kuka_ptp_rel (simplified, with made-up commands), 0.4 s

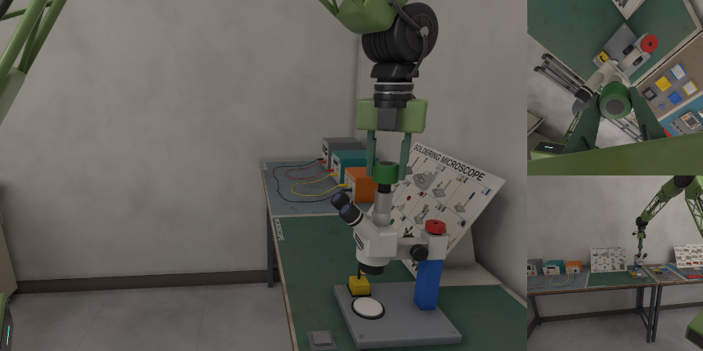R joints 11 28 98 0 54 -41, 817 -140 309, 0 0 -100, 51 -86 0, 44. Torso joints 641. Base. Camera 307 -531 498, 51 81 -29, 84 -54 -2

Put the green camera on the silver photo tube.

PTP_REL {A1 -0.02, A2 0.45, A3 0.52, A4 0.00, A5 -0.96, A6 0.02}
GRIP(32.0)
